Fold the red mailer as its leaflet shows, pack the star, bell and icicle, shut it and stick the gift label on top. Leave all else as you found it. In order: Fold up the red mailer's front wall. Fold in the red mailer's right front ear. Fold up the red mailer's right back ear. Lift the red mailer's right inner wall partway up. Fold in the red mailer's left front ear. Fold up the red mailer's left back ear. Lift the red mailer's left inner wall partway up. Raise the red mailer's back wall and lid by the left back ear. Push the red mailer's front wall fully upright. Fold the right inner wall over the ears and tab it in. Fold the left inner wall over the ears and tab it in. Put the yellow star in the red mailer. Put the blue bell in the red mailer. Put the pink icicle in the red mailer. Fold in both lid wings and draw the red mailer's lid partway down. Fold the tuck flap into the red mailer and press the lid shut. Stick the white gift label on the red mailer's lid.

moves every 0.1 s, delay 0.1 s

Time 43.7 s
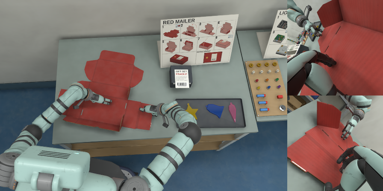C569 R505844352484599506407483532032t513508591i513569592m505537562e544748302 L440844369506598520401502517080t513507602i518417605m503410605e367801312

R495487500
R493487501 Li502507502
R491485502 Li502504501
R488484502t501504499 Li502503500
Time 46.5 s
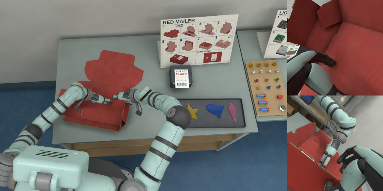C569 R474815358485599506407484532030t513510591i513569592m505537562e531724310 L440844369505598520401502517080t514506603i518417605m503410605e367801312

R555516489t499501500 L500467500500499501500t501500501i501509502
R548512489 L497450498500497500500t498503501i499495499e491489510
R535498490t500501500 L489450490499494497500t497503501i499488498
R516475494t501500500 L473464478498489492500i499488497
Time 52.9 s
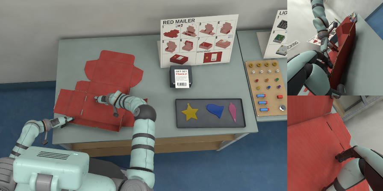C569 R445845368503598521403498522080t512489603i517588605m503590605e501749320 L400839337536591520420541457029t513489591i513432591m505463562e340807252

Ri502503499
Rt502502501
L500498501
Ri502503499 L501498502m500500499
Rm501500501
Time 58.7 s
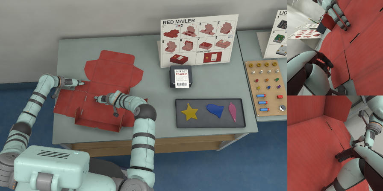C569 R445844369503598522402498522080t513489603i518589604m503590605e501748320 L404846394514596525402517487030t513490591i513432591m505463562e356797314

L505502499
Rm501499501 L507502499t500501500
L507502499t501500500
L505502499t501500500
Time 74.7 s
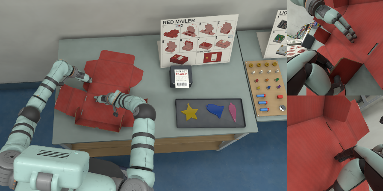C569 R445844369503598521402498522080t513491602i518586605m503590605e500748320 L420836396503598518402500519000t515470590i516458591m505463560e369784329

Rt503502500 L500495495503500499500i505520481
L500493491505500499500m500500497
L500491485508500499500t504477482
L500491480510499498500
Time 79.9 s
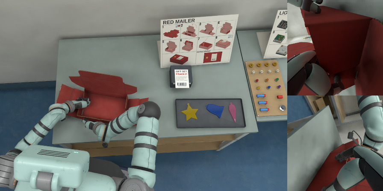C569 R435833335508587549402498520080t513489603i517587605m505589605e505742320 L419836372505560580400500507000t515470591i516459591m505462552e348810284

Rm498501500 L500501498513500499500
R501500497 L500500498508500500500
R500498494
R498490484m499501500 L501499499
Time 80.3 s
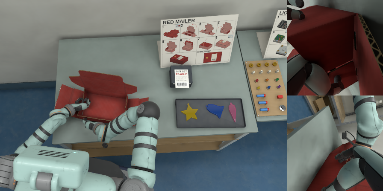C569 R435833335508587549402498520080t513489603i517587605m503590605e504742321 L418836372506547588400500507000t515470591i516459591m505462552e348811279

R498478475m501500500e498487501
R506462482498500500500e506467499
R518452495496500500500e520450494
R537461507493499501500e539452485
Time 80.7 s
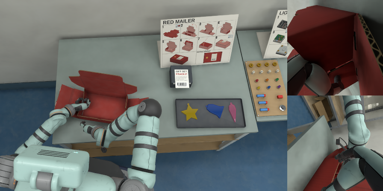C569 R436821328508587548402499520080t513489603i517587605m503590605e505735320 L419836372506547588400500507000t515470591i516459591m505462552e348811279

R553476515491499502500e553463477
R562484518490499502500e554469471
R564487518489499501500
R563487518488499501500
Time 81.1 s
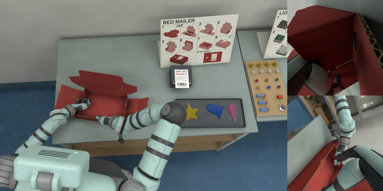C569 R459811334505593536402498518080t513489603i517587605m503590605e526717311 L419836372506547588400499507000t515470591i516459591m505462552e348811279

R562488518488499502500
R563492517489499504500
R565498515490499507500
R566506512490498512500
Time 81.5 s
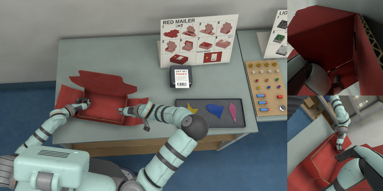C569 R489808342497598518402494517080t513489603i517587605m503590605e546712295 L419836372506547588400499507000t515470591i516459591m505462552e348811279

R565512509491498516500 Lt503477483i505520479
R559515507493499517500
R549515504494499515500
R528508501496500509500
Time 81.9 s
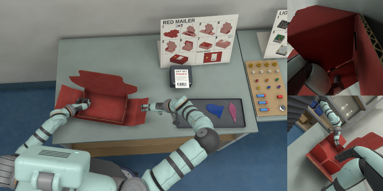C569 R512813345475597507405475516080t513489603i517587605m503590605e554725289 L419836372505547588400499507000t515470591i516459591m505462552e348811279

hold
hold
hold
R499499499
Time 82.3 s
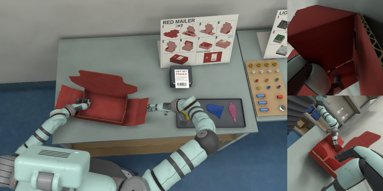C569 R516815345471595505406470517080t513489603i517587605m503590605e556730289 L419836372505547588400499506000t515470591i516459591m505462552e348811279

hold
R499499500
R498499501
hold
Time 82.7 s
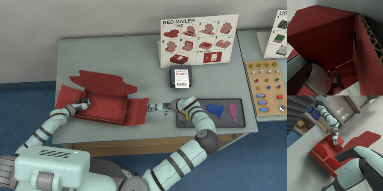C569 R517815345471595505406470517080t513489603i517587605m503590605e556730289 L419836372505547588400499507000t515470591i516459591m505462552e348811279

R499499499
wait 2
R500516501501499500500t500505501i500495500m500494500
R500533503t500511501i500489500m500489500
R494532505t500512501m500488500
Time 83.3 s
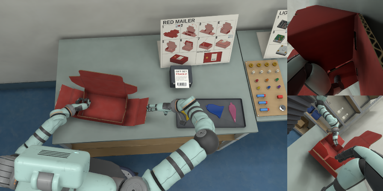C569 R516818345471595505406470516080t513490604i517586605m503589605e555733290 L419836372505547588400499506000t515470591i516459591m505462552e348811279

R485521504t500512500i501494499m500488500
R475504504501500501500t500505500m500495500
R468492504501500503500
R466488505501500505500t500508500i500493500m500498500
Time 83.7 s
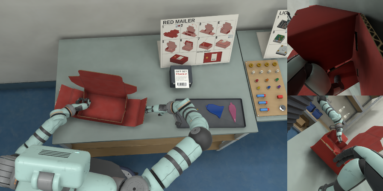C569 R509827348468595506407468515057t513504605i518576605m503572605e552741295 L419836372505547588400499506000t515470591i516459591m505462552e348811279

R466489505501500507500t500516500i499488500m500495500e492502509
R467493504501499507500t501524497i499484499m500492499
R468496504501499505500t500496500i500503500m500502500
R471499504500500501500m500505501
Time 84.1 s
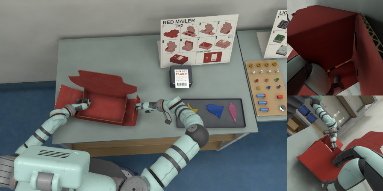C569 R496824350460592507410460514036t513518604i517565605m504568605e549742298 L419836372505547588400499506000t515470591i516459591m505462552e348811279

R472501504m500507501
R475502503500500497500
R479503502500500496500i500502500m500501500
R484504501500500497500m500499500
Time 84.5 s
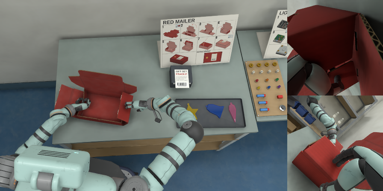C569 R483825352461592507409461514054t513507605i518573606m503574605e544743303 L419836372505547588400499506000t515470591i516459591m505462552e348811279

R487505501
R487507501500500498500m500498500
R485508502499500497500i500499500m500498500
R483509502499500496500m500497500
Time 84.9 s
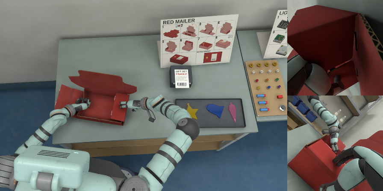C569 R477827353464593506408463515055t513506605i518573606m503574605e540745306 L419836372505547588400499506000t515470591i516459591m505462552e348811279

R483510502499500494500
R486511502499500492500
R490510501499500491500
R495506500
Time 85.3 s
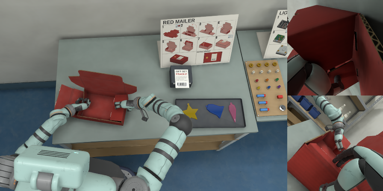C569 R471832354471596505406471515053t513506605i518573605m503572605e535745309 L419836372505547588400499506000t515470591i516459591m505462552e348811279

R498501499500500498500
Rm501499501
Rm501500501
Li506521478
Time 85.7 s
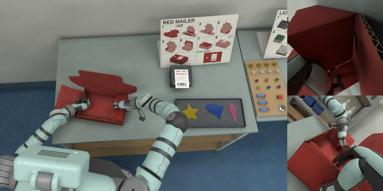C569 R470833354476597504404476515053t513506605i518573606m504572605e532744311 L419836372505547588400499506000t515470591i516459591m505462552e348811279

R500500500501500499500t500502500i500501500m500499500
R500501503507500497500t500504500m500499500
R499502506514500496500
R500505506517501494500t500504500
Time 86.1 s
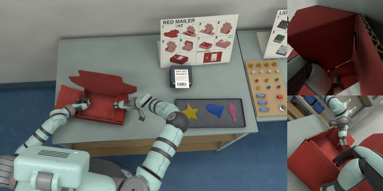C569 R470834355478597509404477514052t513508605i518573605m504572606e533744310 L419836372505547588400499506000t515470591i516459592m505462552e348811279

R501507505517501493500t500507499i500495500m499497499
R502508504516501492500
R501508504515502491500i500494500m500497500
R501507503513503491500t499506500i500494500m500497500
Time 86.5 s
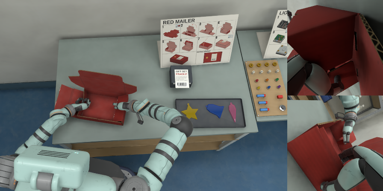C569 R470837358488594533402484510046t513512604i518572605m503570605e537749307 L419836372505547588400499506000t515470591i516459592m505462552e348811279

R502506502511504491500t499507500i500494500m500496500
R501505501506504491500t500509499i500493499m500496499
R501505500501504492500t500509499i500492499m500495499
R501503500499504493500t501510498i500492499m500495499
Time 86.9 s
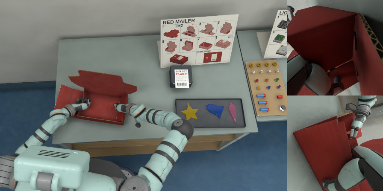C569 R472840360504588547401497514035t513517604i518566605m503565605e536751307 L419836372505547588400499506000t515470591i516459592m505462552e348811279

R502502499499503494500t501510498i500493499m500495500
R502501499499502496500t502511498i499492499m500496500
R502501499t502511498i499490499m500495500
R503501499t502511498i499489498m500495499
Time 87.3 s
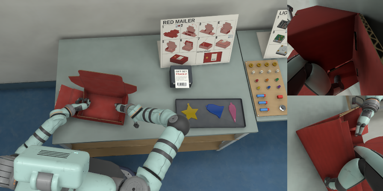C569 R473841360512588546402504518027t512522603i518563605m503561604e534749309 L419836372505547588400499506000t515470591i516459592m505462552e348811279

R503501499t502512497i500488498m500494499
R504500499t503513497i500487498m500493499
Rt503513496i500486497m500493498
R503500499t503514496i499486497m500492498
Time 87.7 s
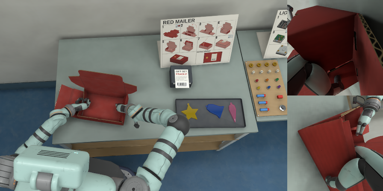C569 R473841360513588546402505518022t512525603i518561605m503559605e534749309 L419836372505547588400499506000t515470591i516459592m505462552e348811279

Rt504516495i499485496m500491497
R502499499500500501500t504516495i499485495
R502499499501499502500t504517494i499484495m501491497
R501498499501499503500t505518494i499484495m501491497
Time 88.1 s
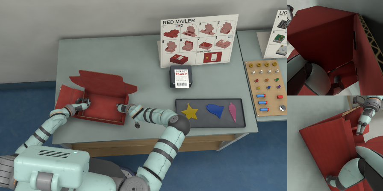C569 R474842360512588546402504518017t512527603i518558605m503557605e535750308 L419836372506547588400499507000t515470591i516459591m505462552e348811279

R501498499500498504500
R501498499t505520493i499483495m500490497
Rt505521492i499483494m500490496
Rt505522491i499482493m500489495
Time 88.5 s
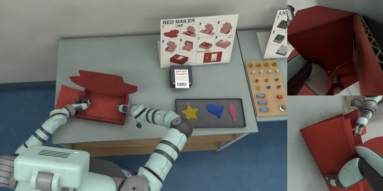C569 R475841360508588546401500516014t512529603i518556605m504556605e537751307 L419836372505547588400499507000t515470591i516459591m505462552e348811279

Rt505523490i499481493m500488495
hold
Rt505525489i500481493
hold
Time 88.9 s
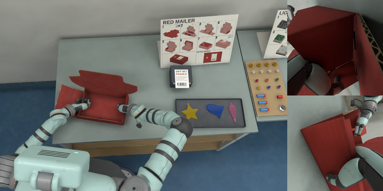C569 R475841360508588546401500516012t512529603i517554604m503554604e537751307 L419836372505547588400499507000t515470591i516459591m505462552e348811279

R500497499t506527488i500481493m501489495
Rt506527487i499481492m501489495
R499498499
Rt506528485i499480491m500488494
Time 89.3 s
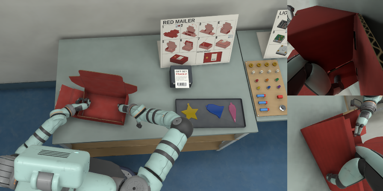C569 R475841360508588546401500516011t512530603i517554605m504553604e537750307 L419836372505547588400499507000t515470591i516459591m505462552e348811279

hold
Rt507529484i502479490m501487493
hold
Rt507530483i504479491
